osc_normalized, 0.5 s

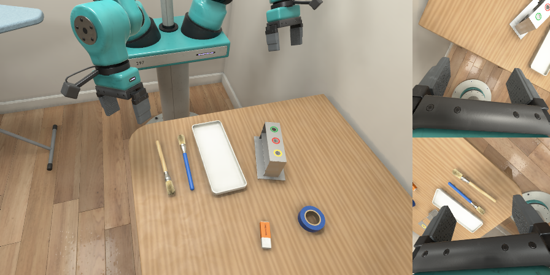R 618 -233 971, 32 4 -95, -69 -67 -26, 94. L 465 277 989, 54 7 -84, 26 -96 9, 94. Camera 1055 -198 1390, -58 23 -78, 31 95 5

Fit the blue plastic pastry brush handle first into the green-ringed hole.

[0.021, 0.202, -0.128, 0.170, 0.038, -0.569, -1.00, 0.000, 0.000, 0.000, 0.000, 0.000, 0.000, -1.00]
